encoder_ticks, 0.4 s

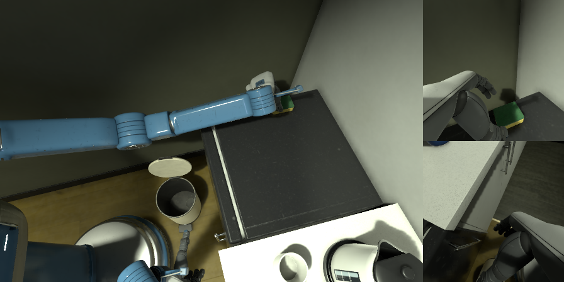R joints 2 12 -30 126 1 -104 133, 553 -68 807, 37 59 -72, 6 -79 -61, 136, tips 21 -16 175, 30 148 177, 6 149 178, -18 150 173, -40 147 146. L joints 52 11 -17 55 -23 -82 102, 1021 424 944, 46 5 -88, -3 -100 -7, 92, tips 21 -10 177, 34 -123 178, 9 -123 178, -14 -57 94, -30 -56 84. Torso joints 431. Camera 670 -101 1722, 5 45 -89, 97 -23 -6
2066,2190,1709,3476,2060,864,3556,136,21,-16,175,30,148,177,6,149,178,-18,150,173,-40,147,146,2642,2173,1854,2675,1786,1110,3206,92,21,-10,177,34,-123,178,9,-123,178,-14,-57,94,-30,-56,84,431

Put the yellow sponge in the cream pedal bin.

2066,2190,1709,3478,2060,864,3556,136,21,-15,175,30,148,177,6,149,178,-18,150,173,-40,147,146,2695,2143,1844,2485,1762,1228,3272,92,21,-9,177,34,-123,178,9,-123,178,-14,-58,94,-30,-56,84,431
